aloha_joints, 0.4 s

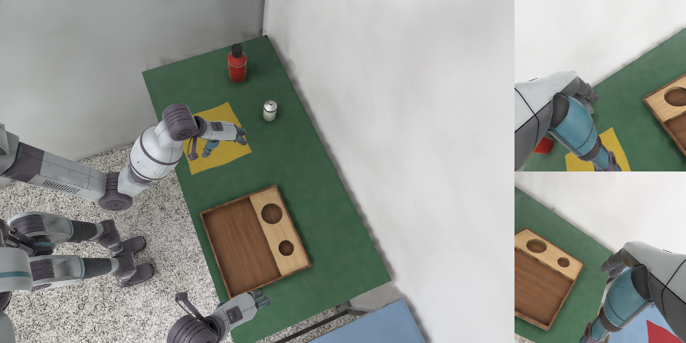R joints 26 92 -20 124 66 -56 41, 550 -457 329, 0 0 -100, 100 0 0, 119, tips 21 -14 152, 30 130 154, 6 130 155. L joints 40 -17 -5 111 -18 -105 -1, 692 45 300, 0 0 -100, -100 0 0, 110, tips 21 14 152, 28 -129 153, 6 -104 152. Torso joints 557. Base. Camera 577 -435 1387, 16 31 -94, 92 -38 4
[0.699, -0.297, -0.092, 1.933, -0.316, -1.829, -0.022, 0.92, 0.021, 0.014, 0.152, 0.028, -0.129, 0.153, 0.006, -0.104, 0.152, 0.447, 1.599, -0.344, 2.161, 1.144, -0.981, 0.720, 1.00, 0.021, -0.014, 0.152, 0.030, 0.130, 0.154, 0.006, 0.130, 0.155, 0.557, 0.000, 0.000, 0.000]

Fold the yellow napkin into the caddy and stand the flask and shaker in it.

[0.699, -0.298, -0.093, 1.933, -0.316, -1.829, -0.022, 0.72, 0.021, 0.014, 0.152, 0.022, -0.130, 0.153, 0.008, -0.054, 0.094, 0.447, 1.601, -0.345, 2.161, 1.145, -0.979, 0.721, 1.00, 0.021, -0.014, 0.152, 0.030, 0.130, 0.154, 0.006, 0.130, 0.155, 0.557, 0.000, 0.000, 0.000]
